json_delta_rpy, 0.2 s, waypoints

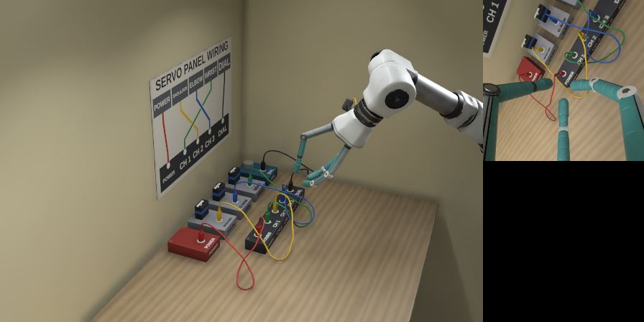R 547 -457 964, 56 -10 -82, -80 16 -57, 27, tips 0 -24 200, 16 9 200, -15 9 199. Base. Camera 445 691 1587, 19 -87 -46, -98 -22 1

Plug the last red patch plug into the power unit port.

{"arm": {"position": {"x": -6.2, "y": -1.2, "z": -0.3}, "rotation": {"roll": -0.2, "pitch": 0.0, "yaw": 0.0}, "thumb": {"thumb_x": 0.0, "thumb_y": -0.2, "thumb_z": 0.0}, "index": {"index_x": 0.1, "index_y": 0.0, "index_z": 0.0}, "middle": {"middle_x": 0.2, "middle_y": 0.0, "middle_z": 0.1}}, "base": {"forward": -0.1, "left": 0.0, "turn_left": 0.0}}
